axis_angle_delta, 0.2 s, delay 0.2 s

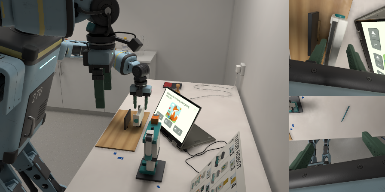R 408 -346 491, 0 0 -100, 0 -100 0, 110. L 482 367 125, 0 0 -100, 99 -17 0, 47. Base. Camera 520 -991 757, -1 92 -39, 100 2 1

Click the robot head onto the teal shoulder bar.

right position: 0.0 0.0 0.0
left position: -0.1 -0.7 -3.4
base: 0.0 0.0 0.0
